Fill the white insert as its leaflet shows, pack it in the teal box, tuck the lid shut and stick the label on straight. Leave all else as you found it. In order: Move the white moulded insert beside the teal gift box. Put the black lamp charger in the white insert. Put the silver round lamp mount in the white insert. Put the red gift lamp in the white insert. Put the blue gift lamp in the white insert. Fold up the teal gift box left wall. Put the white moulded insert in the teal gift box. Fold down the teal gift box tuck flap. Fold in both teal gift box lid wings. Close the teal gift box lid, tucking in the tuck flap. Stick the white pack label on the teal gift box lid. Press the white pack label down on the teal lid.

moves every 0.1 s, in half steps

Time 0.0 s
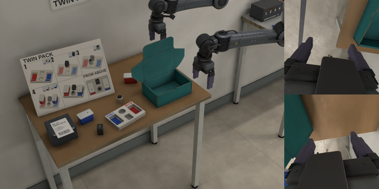C539 R507752679500600500446500584094e590706715 L559764602500600500446500584094e649705611

R500500500500500500496
R510500510500506500500
R522500526500514500500
R543500542500524500500
R561502555500534500500
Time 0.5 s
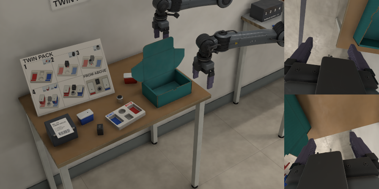C539 R514752686500600500459500591090e596705718 L559764602500600500446500584094e649705611

R575502558500542500500
R584502550500544500500
R590502539500544500500
R596502530501546499500
R599504519501546499500
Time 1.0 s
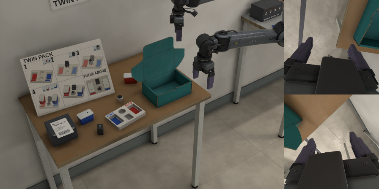C539 R538752698500600500501500600090e620698730 L559764602500600500446500584094e649705611

R599504505500544500500
R596504494500538500500
R595506484500532500500
R593508469500520500500
R591510457499508499500
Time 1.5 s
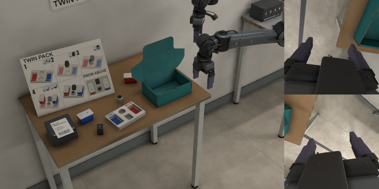C539 R566754693499600501530499595090e626685757 L559764602500600500446500584094e649705611

R583510448
R573510441
R555510447
R538508458
R522504474
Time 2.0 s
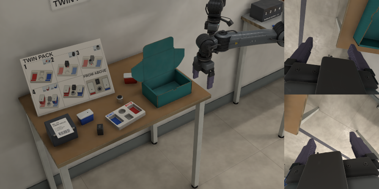C539 R582757681500600500530500595090e595687769 L559764602500600500446500584094e649705611

R507500487
hold
hold
hold
B503501503
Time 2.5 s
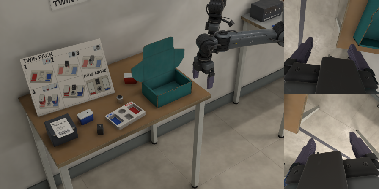C539 R582757680500600500530500595090e595687768 L559764602500600500446500584094e649705611

B510505511
B519509522
B528514532
B537518542
B544522550
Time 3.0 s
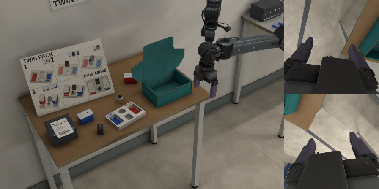C539 R573757661500600500519500598090e578687753 L560764581500600500437500577094e648705602

B549526556
B554528561
B557530565
R499500499 B557531567
B557531567
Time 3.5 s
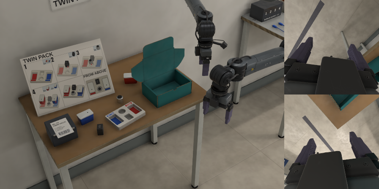C539 R562756615500600500494500600090e545687707 L568764534500600500420500559094e649705577

B555529565
B552528561
B548525555
B542521548
B535517540
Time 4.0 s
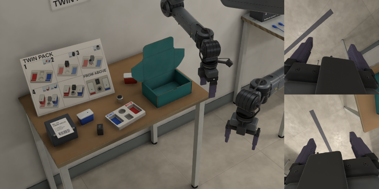C539 R562757574500600500473500596090e525688659 L585764497500600500409500541094e655705556

B527513530
B517509520
B508504510
hold
hold
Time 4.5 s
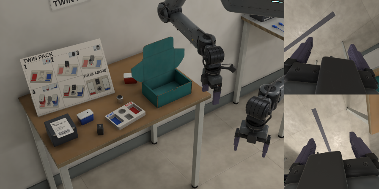C539 R563757565500600500468500595090e521688644 L591764489500600500407500536094e658705549

hold
hold
hold
hold
R486502486500490500500
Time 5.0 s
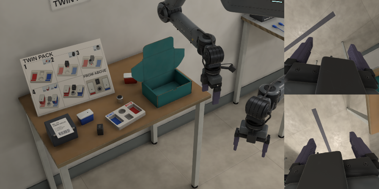C539 R562757565500600500466500594090e521687644 L591764489500600500407500536094e658705549

R470506468500478500500
R451512452500468500500
R436514442500458500500
R426516438500452500500
R422516436499448501500
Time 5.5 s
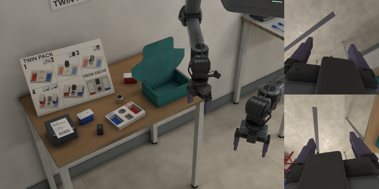C539 R546760550501600500434500575090e546694642 L591764489500600500407500536094e658705549

R419516442499444501500
R416518447499440501500
R415520452501438501500
R412520460501434501500
R410520470499430501500
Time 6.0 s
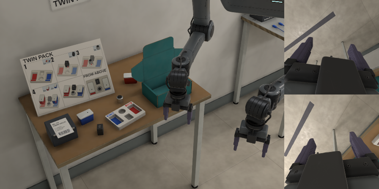C539 R523766537501600501403500524090e558702621 L591764489500600500407500536094e658705549

R411522480499430501500
R412522493499430501500
R415522504500430500500
R419522517500428500500
R420522529499430501500
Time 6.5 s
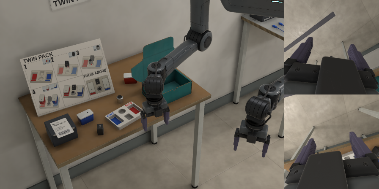C539 R499772537501600500410500456090e553705607 L591764489500600500407500536094e658705549

R423522544499444501500
R422522555501458501500
R428522564501476501500
R433520572500492500500
R443520579
